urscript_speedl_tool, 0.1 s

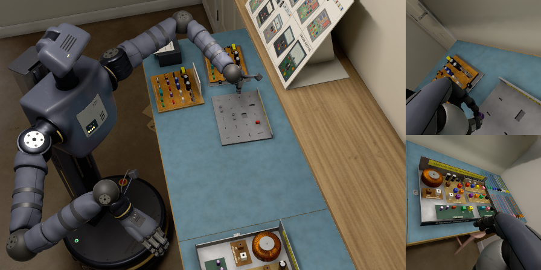R -232 1262 652, 0 100 0, 87 0 -50, 96, tips 15 -12 123, 21 106 124, 4 106 125, -13 107 122, -28 104 102. L 80 1404 1417, 0 100 2, -17 2 -99, 0, tips 15 -38 124, 17 -59 125, 7 -44 65, -10 -41 58, -21 -40 52. Base. Camera 1486, -4 77 64, 100 6 0

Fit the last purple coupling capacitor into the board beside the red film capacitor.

speedl(in_tool([0.000, 0.000, 0.000, 0.00, 0.00, 0.00]), a=5) # right
rq_move(0) # right
set_thumb([0.000, 0.000, 0.000]) # right
set_index([0.000, 0.000, 0.000]) # right
set_middle([0.000, 0.000, 0.000]) # right
set_ring([0.000, 0.000, 0.000]) # right
set_little([0.000, 0.000, 0.000]) # right
speedl(in_tool([-0.102, -0.225, 0.004, -0.01, 0.01, -0.05]), a=5) # left
rq_move(255) # left
set_thumb([0.000, 0.000, 0.000]) # left
set_index([0.000, 0.000, 0.000]) # left
set_middle([0.000, 0.000, 0.000]) # left
set_ring([0.000, 0.000, 0.000]) # left
set_little([0.000, 0.000, 0.000]) # left
set_base([0.000, 0.000, 0.00])
